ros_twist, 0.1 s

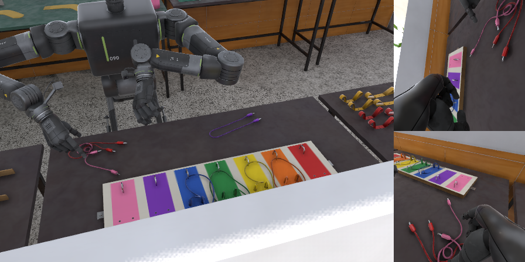R 419 -201 50, -9 49 -87, 99 17 0, 70, tips 15 -11 123, 15 105 124, 6 43 74, -10 40 66, -22 39 60. L 429 58 104, 35 42 -84, -77 64 0, 13, tips 17 -27 106, 17 -66 108, 6 -43 74, -10 -40 66, -22 -39 60. Base. Camera 1255 -6 748, -74 19 -65, 26 97 -1

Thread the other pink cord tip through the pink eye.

right_twist: {linear: {x: 0.000, y: 0.000, z: 0.000}, angular: {x: 0.00, y: 0.00, z: 0.00}}
right_gripper: {position: 0.064}
right_thumb: {thumb_x: -0.002, thumb_y: 0.094, thumb_z: 0.009}
right_index: {index_x: -0.001, index_y: -0.053, index_z: 0.019}
right_middle: {middle_x: 0.000, middle_y: 0.000, middle_z: 0.000}
right_ring: {ring_x: 0.000, ring_y: 0.000, ring_z: 0.000}
right_little: {little_x: 0.000, little_y: 0.000, little_z: 0.000}
left_twist: {linear: {x: 0.000, y: 0.000, z: 0.000}, angular: {x: 0.00, y: 0.00, z: 0.00}}
left_gripper: {position: 0.012}
left_thumb: {thumb_x: 0.000, thumb_y: 0.000, thumb_z: 0.000}
left_index: {index_x: 0.000, index_y: 0.000, index_z: 0.000}
left_middle: {middle_x: 0.000, middle_y: 0.000, middle_z: 0.000}
left_ring: {ring_x: 0.000, ring_y: 0.000, ring_z: 0.000}
left_little: {little_x: 0.000, little_y: 0.000, little_z: 0.000}
cmd_vel: {linear: {x: 0.000, y: 0.000}, angular: {z: 0.00}}
